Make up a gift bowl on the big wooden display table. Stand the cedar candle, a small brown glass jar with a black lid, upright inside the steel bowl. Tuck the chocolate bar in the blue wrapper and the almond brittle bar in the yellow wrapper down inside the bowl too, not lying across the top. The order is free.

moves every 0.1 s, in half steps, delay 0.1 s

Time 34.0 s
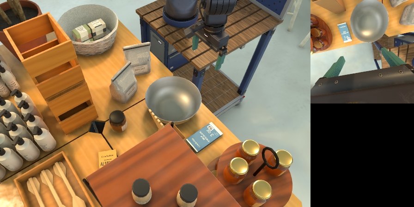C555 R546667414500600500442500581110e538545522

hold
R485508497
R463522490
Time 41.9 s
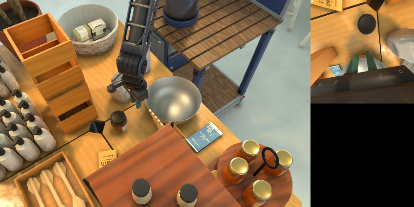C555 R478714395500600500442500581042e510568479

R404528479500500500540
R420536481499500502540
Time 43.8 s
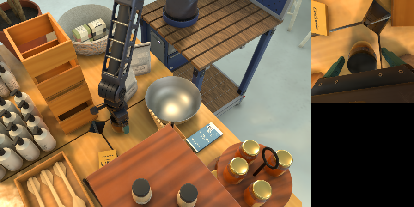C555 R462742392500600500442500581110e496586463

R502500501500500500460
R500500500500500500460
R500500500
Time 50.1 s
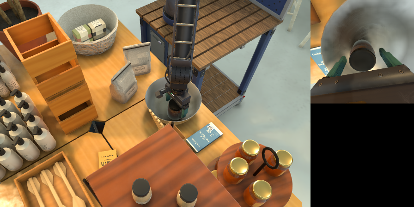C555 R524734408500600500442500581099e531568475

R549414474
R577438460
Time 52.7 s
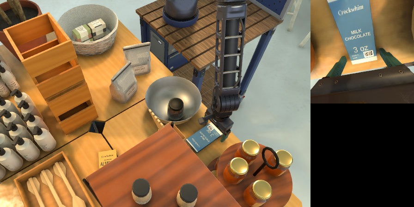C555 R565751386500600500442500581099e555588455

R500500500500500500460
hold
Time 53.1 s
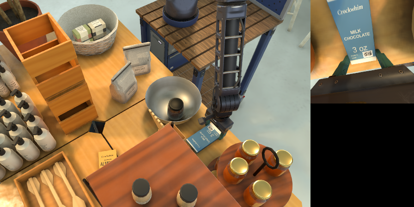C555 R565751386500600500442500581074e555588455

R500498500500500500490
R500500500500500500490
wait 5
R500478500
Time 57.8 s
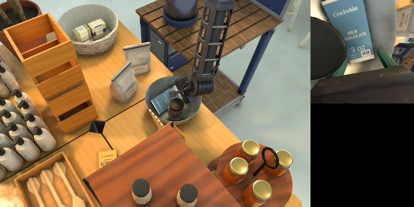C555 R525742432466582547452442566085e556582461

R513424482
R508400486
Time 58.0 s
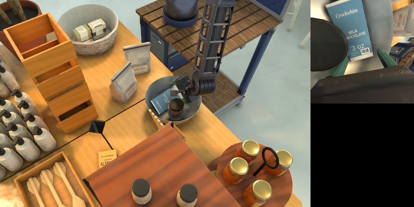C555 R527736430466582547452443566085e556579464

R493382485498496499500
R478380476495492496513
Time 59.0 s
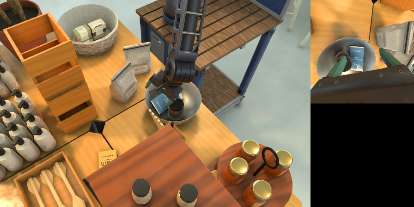C555 R499713403470593520421464549098e535567475

R403520406488458479500
R405520406488458479500
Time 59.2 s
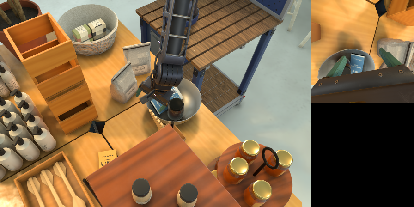C555 R490715395473595513413470540098e528570473

R406524409491458478500
R410524409493456480500
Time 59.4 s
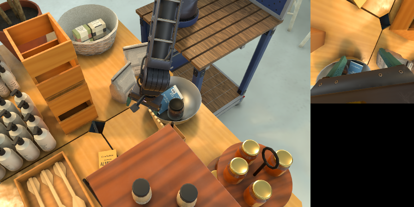C555 R482717387478597508407477529098e519573470

R411526412494456478500
R412526413494456478500
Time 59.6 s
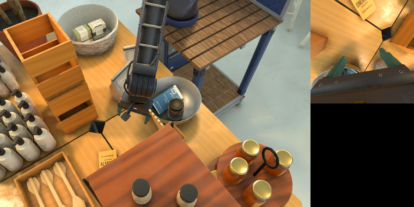C555 R475719380483598504403483517098e509577468

R412530413497458478500
R415532413498458479500
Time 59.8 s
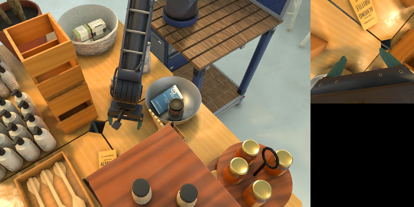C555 R467721372489599501401489505098e499583465

R420536416499462482500
R427538424499466484500
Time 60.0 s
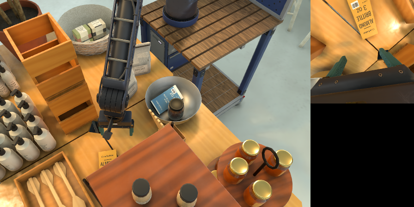C555 R460724365495600500400495493098e489591462

R442540440500478490500
R461540459499488494500
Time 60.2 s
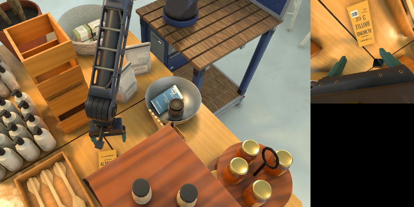C555 R454727359499600500401499484098e483599459

R479528477
hold
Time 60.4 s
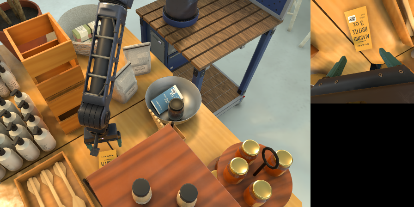C555 R452731357500600500402500483098e480603457

hold
R501500498500500500500
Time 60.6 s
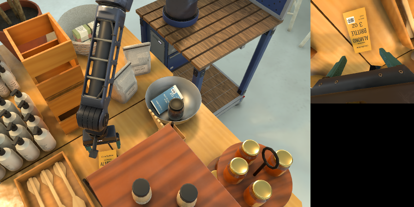C555 R452731356500600500402500483098e480603457

hold
hold
R500530503
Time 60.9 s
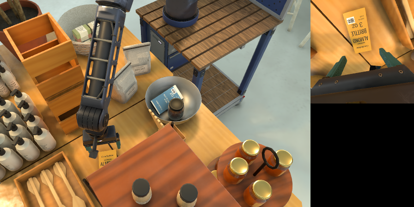C555 R452731356500600500402500482098e480603457

R501562506
R501588506
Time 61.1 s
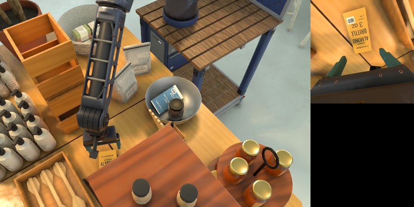C555 R452735357500600500402500482098e480605456

R499588504500502500500
R500576503
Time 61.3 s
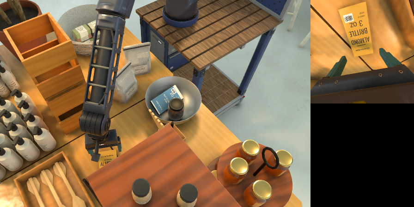C555 R452741357500600500402500482098e479607455

R499560502
R500534500
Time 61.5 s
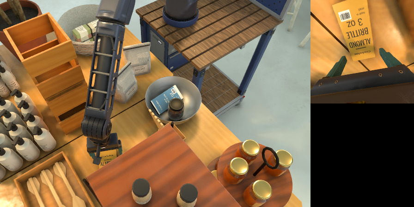C555 R452749357500600500401500483098e478613452

R500516500
hold
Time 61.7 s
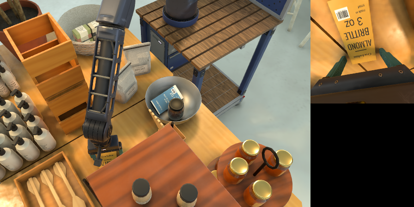C555 R452751357500600500401500483098e478614451

R500500500500500500460
R500500500500500500460
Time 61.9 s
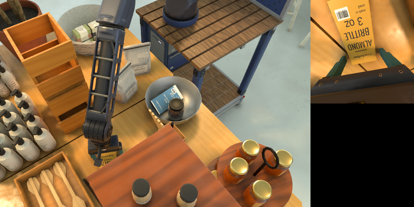C555 R452751357500600500401500483098e478614451

R500500500500500500460
hold
hold
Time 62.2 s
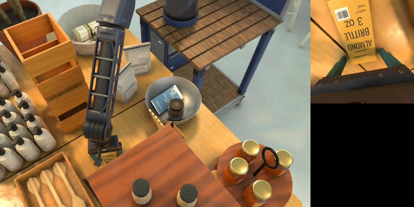C555 R452751357500600500401500483084e478614451

R500500500500500500460
R500500500500500500490
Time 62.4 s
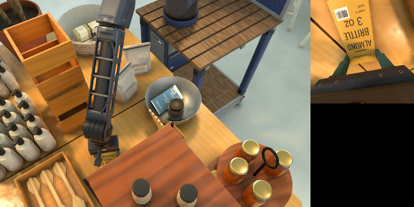C555 R452751357500600500401500483074e478614451

R500500500500500500490
R500500500500500500490
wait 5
R500478500
R502454504
R512424514499504502500
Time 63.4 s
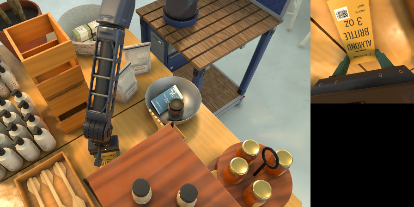C555 R452750357500600500401500483074e478612452

R525410531499510504500
R545410550498522509500
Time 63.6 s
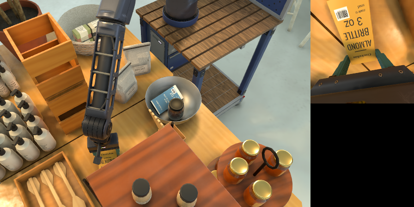C555 R453743358500600500401500485074e481606455

R559418565499532514500
R570432576500540517500
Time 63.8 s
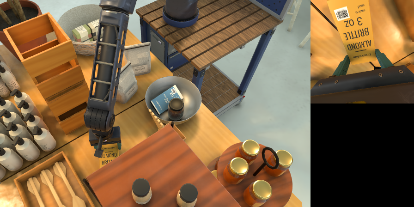C555 R457735363497600499400497491074e487596459

R574442582501542518500
R579452585503544520500
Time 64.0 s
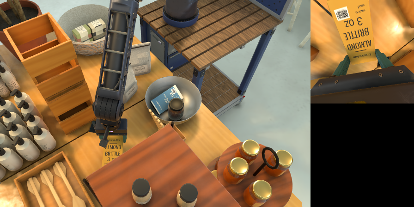C555 R463730369491600500400491503074e496588462

R583456586505544521500
R585462587506542519500
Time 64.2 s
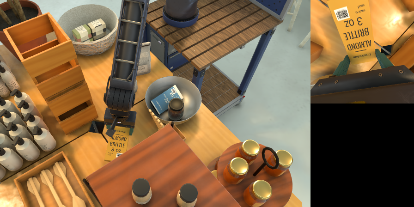C555 R469726377486599502402486516074e507581465

R587464588507542520500
R589470592507542520500
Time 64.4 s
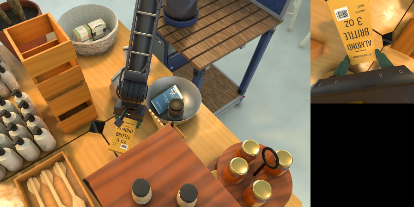C555 R477722384481598506406480528074e516576467

R591472592509542522500
R593476593512542521500
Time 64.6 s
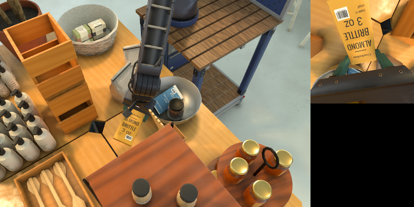C555 R484720392476596510412474539074e526572470

R595478594513542519500
R597482594516542519500
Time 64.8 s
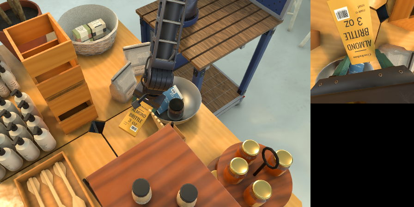C555 R492718400472594516419467549074e534570473

R598484597516540519500
R599490595519540519500
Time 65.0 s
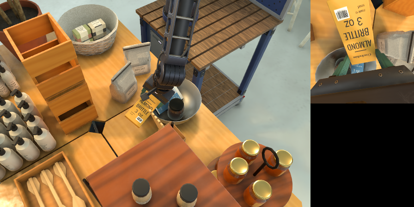C555 R500716408469592524428461557074e541568475

R599494595519540519500
R596500593518536516500
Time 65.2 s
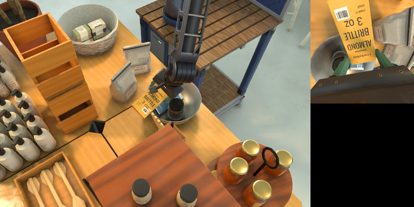C555 R508715417467589532437454563074e546567477

R589506585516528512500
R572514568511518508500
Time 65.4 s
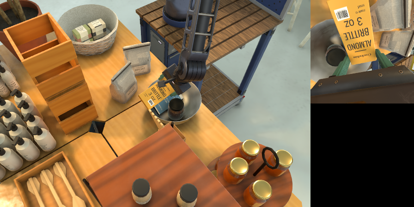C555 R517715424467586540446448567074e551567478

R552520548508510503500
R530516527
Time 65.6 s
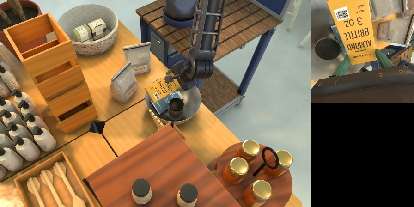C555 R522717430467584544451445567074e553567478

hold
hold
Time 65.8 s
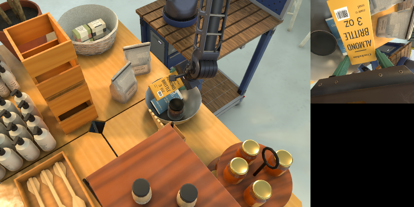C555 R525718432468583545452444567074e554567478

hold
hold
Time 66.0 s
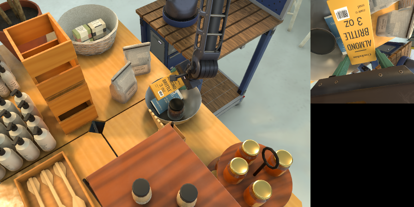C555 R525718433468583546451444567074e554567478

R501526498
R500554500
R500576500
